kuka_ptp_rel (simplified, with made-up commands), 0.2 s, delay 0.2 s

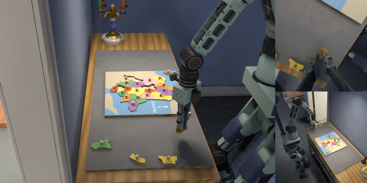R joints -31 29 -14 120 13 32 55, 418 137 900, 0 0 -100, -73 -68 0, 11. Torso joints 385. Base. Camera 681 1034 1650, -8 -83 -55, -100 8 3

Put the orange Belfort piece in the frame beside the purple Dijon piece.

PTP_REL {A1 10.36, A2 0.67, A3 3.31, A4 -1.74, A5 -2.88, A6 0.44, A7 -18.01}
GRIP(0.0)
